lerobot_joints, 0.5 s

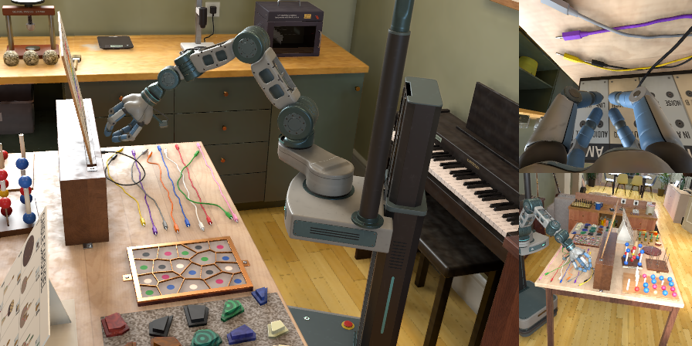R joints 43 -38 30 95 -17 13 -59, 768 -67 100, 66 23 -72, 25 83 49, 23, tips 0 -21 157, 21 0 157, 0 21 157, -20 0 158. Torso joints 553. Base. Camera 37 1670 925, 12 -88 -45, -98 -17 7
{"j1.pos": 43.0, "j2.pos": -38.3, "j3.pos": 30.3, "j4.pos": 95.2, "j5.pos": -16.7, "j6.pos": 12.6, "j7.pos": -58.9, "grip.pos": 14, "thumb_x.pos": 0.0, "thumb_y.pos": -20.9, "thumb_z.pos": 157.4, "index_x.pos": 20.7, "index_y.pos": 0.0, "index_z.pos": 157.3, "middle_x.pos": 0.0, "middle_y.pos": 20.8, "middle_z.pos": 157.4, "ring_x.pos": -20.3, "ring_y.pos": 0.0, "ring_z.pos": 157.6, "t1.pos": 553.5, "forward.pos": 0.0, "left.pos": 0.0, "turn_left.pos": 0.0}

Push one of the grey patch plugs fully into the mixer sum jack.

{"j1.pos": 41.6, "j2.pos": -38.2, "j3.pos": 32.6, "j4.pos": 95.2, "j5.pos": -14.4, "j6.pos": 9.8, "j7.pos": -57.7, "grip.pos": 7, "thumb_x.pos": 0.0, "thumb_y.pos": -14.7, "thumb_z.pos": 157.5, "index_x.pos": 14.8, "index_y.pos": 0.0, "index_z.pos": 157.4, "middle_x.pos": 0.0, "middle_y.pos": 15.8, "middle_z.pos": 157.4, "ring_x.pos": -13.6, "ring_y.pos": 0.0, "ring_z.pos": 157.7, "t1.pos": 553.5, "forward.pos": 0.0, "left.pos": 0.0, "turn_left.pos": 0.0}
